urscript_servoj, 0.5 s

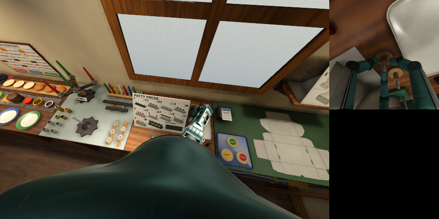R joints 25 33 43 38 -63 111, 533 -146 43, -10 5 -99, -85 -53 5, 29, tips 0 -23 152, 20 11 152, -20 12 152. Torso joints 828. Base. Camera 97 11 887, 50 9 -86, 17 -99 0
servoj([0.4408, 0.5731, 0.7493, 0.6577, -1.1051, 1.9392])
rq_move(204)
set_thumb([0.000, -0.023, 0.152])
set_index([0.020, 0.011, 0.152])
set_middle([-0.020, 0.012, 0.152])
set_torso([0.828])
set_base([0.000, 0.000, 0.0000])

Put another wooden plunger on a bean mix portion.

servoj([0.4412, 0.6003, 0.6500, 0.6840, -1.0463, 1.8863])
rq_move(205)
set_middle([-0.019, 0.011, 0.152])
set_base([0.000, 0.000, -0.0001])
